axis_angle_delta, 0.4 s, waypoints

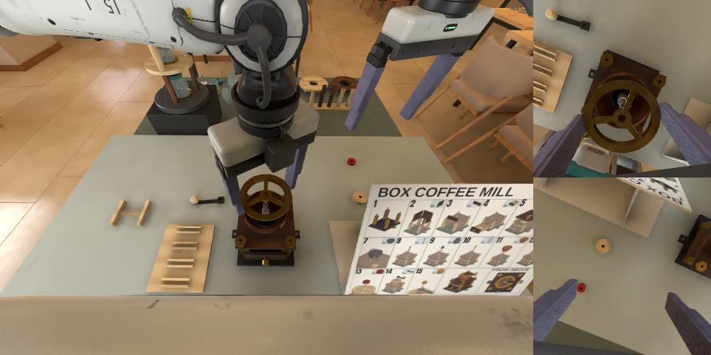R 461 -229 303, 0 0 -100, -26 96 0, 118. L 324 1 235, 0 0 -100, 50 -87 0, 100. Base. Head 0 54. Camera 143 -1 538, 58 0 -81, 0 -100 0

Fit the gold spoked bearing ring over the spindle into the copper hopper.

right position: 0.0 0.0 0.0; rotation: -0.17 -0.97 -0.18 0.1
left position: 0.2 0.1 -1.0; rotation: -0.99 0.13 -0.03 0.3; gripper: 9.0
base: 0.0 0.0 0.0
